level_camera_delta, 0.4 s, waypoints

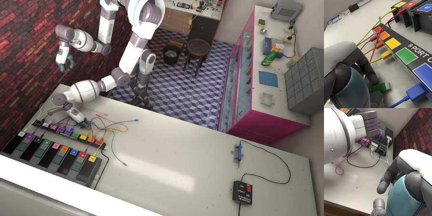R -630 904 832, 0 100 0, -46 0 -89, 2, tips 24 42 133, 27 75 135, 9 54 93. L -516 1103 469, 7 98 -17, -91 13 40, 4, tips 24 -40 132, 27 -74 136, 8 -54 93. Base. Camera 1102, 4 86 50, 100 -5 0

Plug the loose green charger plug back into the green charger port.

R500500499500500500499t500499500i500499499m499500500 L502502499500500499496t501498500i501504498m500500495 B500500500
